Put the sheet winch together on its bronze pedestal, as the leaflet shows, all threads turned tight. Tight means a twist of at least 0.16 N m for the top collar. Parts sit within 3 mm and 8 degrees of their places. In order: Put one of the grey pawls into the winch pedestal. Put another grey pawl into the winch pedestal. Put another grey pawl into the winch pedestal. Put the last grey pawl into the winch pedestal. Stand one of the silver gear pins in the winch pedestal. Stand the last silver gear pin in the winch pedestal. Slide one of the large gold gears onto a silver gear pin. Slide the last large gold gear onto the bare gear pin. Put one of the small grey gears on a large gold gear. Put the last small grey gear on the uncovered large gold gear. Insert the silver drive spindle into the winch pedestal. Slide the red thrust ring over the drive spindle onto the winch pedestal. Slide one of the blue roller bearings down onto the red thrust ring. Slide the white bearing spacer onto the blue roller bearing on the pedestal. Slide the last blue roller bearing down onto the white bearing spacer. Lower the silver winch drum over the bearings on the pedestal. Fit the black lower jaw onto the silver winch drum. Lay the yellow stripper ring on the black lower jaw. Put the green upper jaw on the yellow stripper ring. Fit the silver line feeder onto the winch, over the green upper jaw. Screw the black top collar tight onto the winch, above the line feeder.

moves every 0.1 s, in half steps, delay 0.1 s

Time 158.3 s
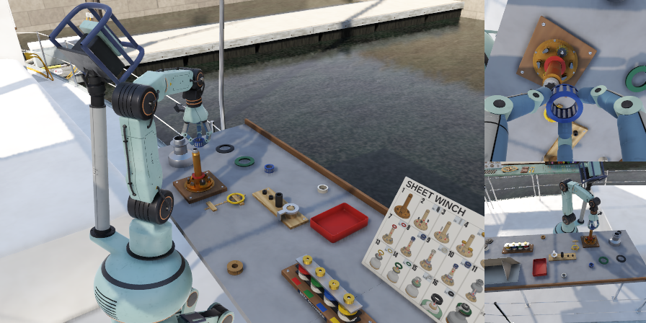C530 R446686621501600504588497548037t500473647i522512646m476514646e415611538

R485506489500500500500
R495502496
hold
hold
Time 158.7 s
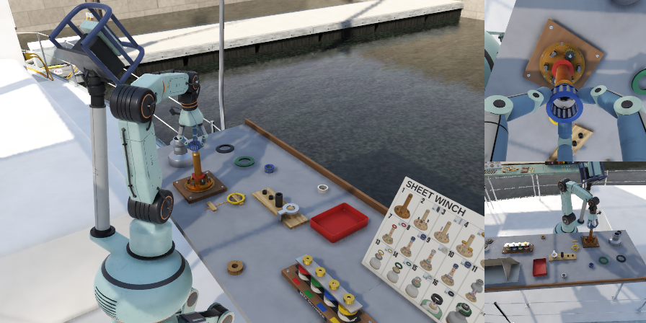C530 R443687619501600504588497548037t500473647i522512646m476514646e414611534

hold
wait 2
R496512503499500502500
R496524505498500504500
R498524504
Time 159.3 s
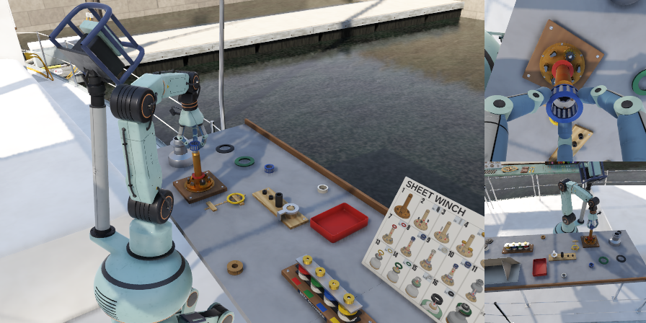C530 R443688619500600504588498548037t500473647i522512646m476514646e414611535

R503520499
R501522498
R500532500
R500552500
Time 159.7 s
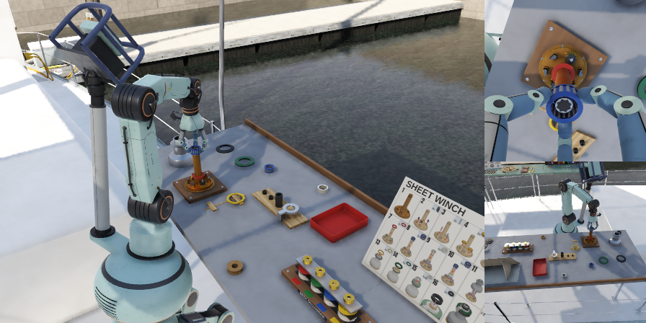C530 R443693619499600503588499548037t500474647i522512646m476514646e415611537

R500568500
R500570500
R500566500
R500554500
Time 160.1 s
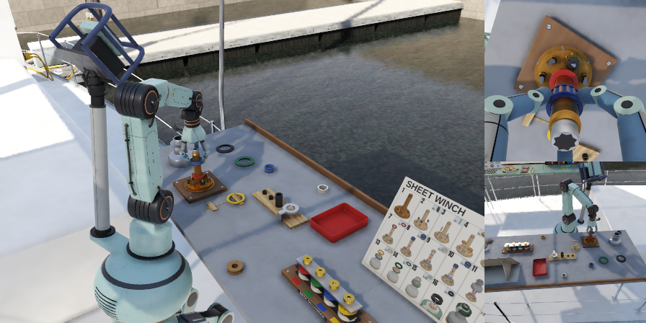C530 R443706619499600503588499548037t500473647i522512646m476514646e416611541

R499536502
R500516500
R498504499t499512496i490492495m514491494
hold
